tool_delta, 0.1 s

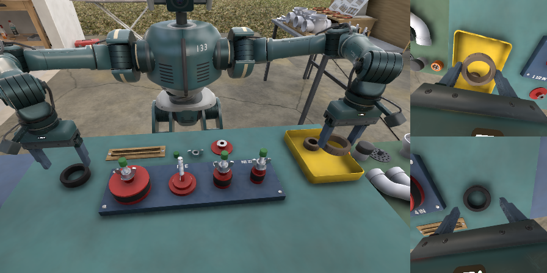R -364 410 374, 0 100 0, -100 0 -10, 91. L 362 377 424, 0 100 0, -99 0 -10, 73. Base. Camera 473, 0 65 76, 100 -1 0

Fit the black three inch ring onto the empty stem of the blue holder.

R500500500500500500500 L500500505500500500489 B500500500
